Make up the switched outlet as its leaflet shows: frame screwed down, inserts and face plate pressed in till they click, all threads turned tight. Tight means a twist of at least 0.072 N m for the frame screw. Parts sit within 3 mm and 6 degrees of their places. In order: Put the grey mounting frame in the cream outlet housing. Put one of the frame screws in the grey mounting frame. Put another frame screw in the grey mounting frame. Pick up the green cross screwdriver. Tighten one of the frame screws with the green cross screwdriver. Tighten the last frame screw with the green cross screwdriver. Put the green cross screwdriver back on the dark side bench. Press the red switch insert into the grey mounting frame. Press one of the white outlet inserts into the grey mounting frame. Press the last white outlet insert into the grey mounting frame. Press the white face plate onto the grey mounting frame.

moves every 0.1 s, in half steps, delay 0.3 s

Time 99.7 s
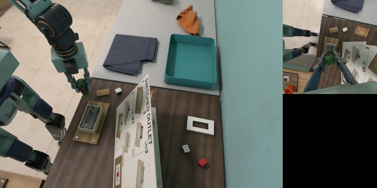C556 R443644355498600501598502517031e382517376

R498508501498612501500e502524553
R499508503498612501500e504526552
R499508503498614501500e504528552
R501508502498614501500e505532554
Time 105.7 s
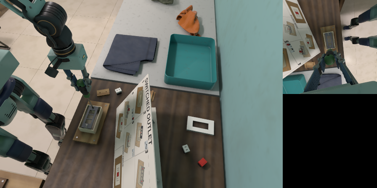C556 R443645355501600499402502518031e380513359

R500508500502618499500e506506529
R501508502500620500500
R501508502500620500500
R500508500500620500500
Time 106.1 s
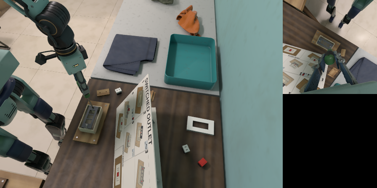C556 R443645355500600499462501593031e381514367

R500508500500620500500
R500508500499618498500
R500508500499618498500e505514540
R500508500500618500500
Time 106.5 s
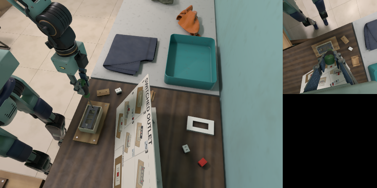C556 R443645355498600499540501592031e382516371

R501508502498620501500
R501508502498620501500
R500508500498618501500
R500508500498618501500e503524550
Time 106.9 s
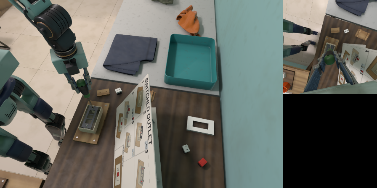C556 R443645355498600501596501526031e382518378

R498508501498618501500e503528555
R499508503498618501500e502530557
R499508503498618501500e504534556
R501508502498620501500e504538556
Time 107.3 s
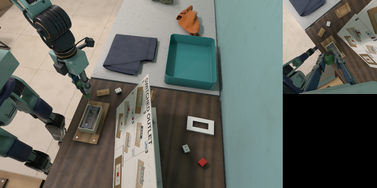C556 R443645355499600503581502441031e383521386

R499508503498612501500e505538554
R501506502500570500500e505528536
hold
hold
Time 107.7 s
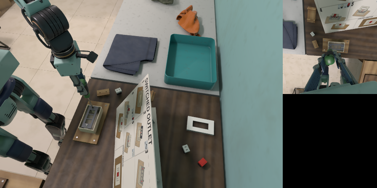C556 R443645355501600502504502400031e383528398

hold
R498498501
R498490501500492500500
R500488500498452501500
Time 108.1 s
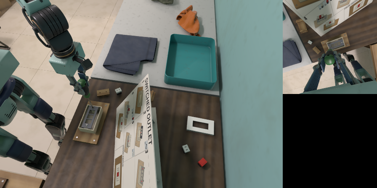C556 R443645355501600502474502404031e384531402

R502492499498408501500
R502498499500388500500
R500498500502384499500
R500498500502382499500
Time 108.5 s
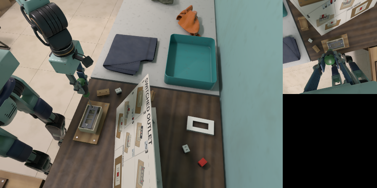C556 R443643355501600501490501401031e382529400

R500498500500384500500
R502500499500384500500
R500500500500382500500e499484462
R500500500500386500500
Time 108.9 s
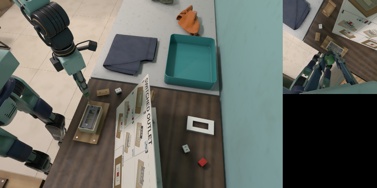C556 R443643355500600502570502429031e381521388

R501498502500384500500
R503498501500382500500
R500500500502382499500
R498500501502386499500
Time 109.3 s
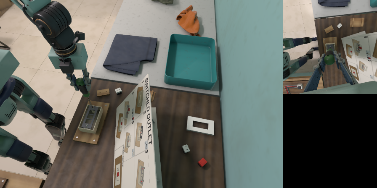C556 R443643355498600500598502521031e381517377

R498500501500384500500e495492478
R500500500500384500500
R501500502500382500500
R500498500499382498500
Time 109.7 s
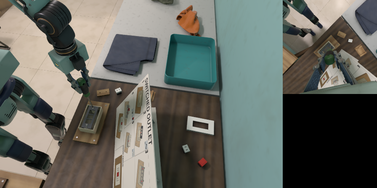C556 R443643355499600499545501589031e380515370

R500498500499384498500
R500500500500384500500
R500500500500382500500
R497500499500384500500
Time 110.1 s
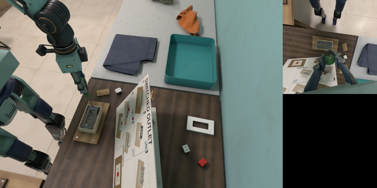C556 R443643355500600498458502591031e379513364

R497500499500386500500e497498486
R500500500500384500500
R500500500500382500500
R500498500499382498500
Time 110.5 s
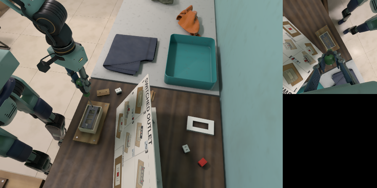C556 R443643355501600499406502534031e379512360

R500498500499382498500
R500500500500380500500
R499500498500390500500
R499502498500432500500
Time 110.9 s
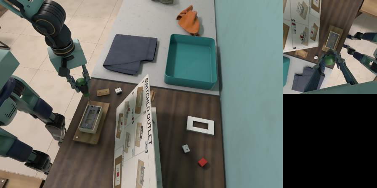C556 R443643355502600500421502439031e378512355

R500504500500478500500
R501506502500496500500
R500508500
R499510498
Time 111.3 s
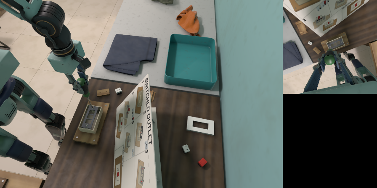C556 R443643355501600501473502404031e379512352

R500510500
hold
hold
R500508500500550500500
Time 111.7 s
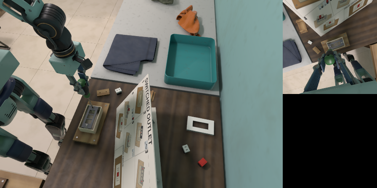C556 R443645355502600502474502404031e380513351

R500508500500600500500e502502526
R498508501500616500500e502502530
R499508503500618500500e503502528
R500508500501618502500e506504524
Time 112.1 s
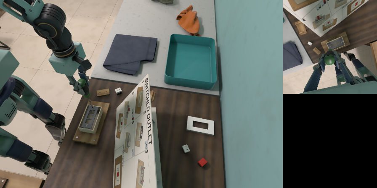C556 R443645355502600501449502414031e380513354

R501508502501618502500e506506526
R501508502500620500500e506506526
R501508502500618500500e506506526
R500508500502618499500e506506526
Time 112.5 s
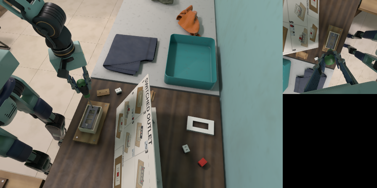C556 R443645355502600500404502473031e380513358

R500508500502620499500e506506529
R501508502502618499500
R501508502500618500500
R503508501500618500500
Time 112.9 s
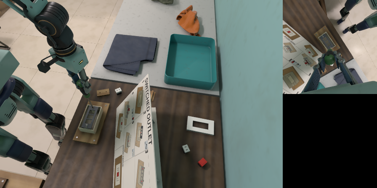C556 R443645355500600498427502568031e380514365

R500508500502618499500
R500508500501618497500e506512535
R501508502499620498500
R503508501500618500500
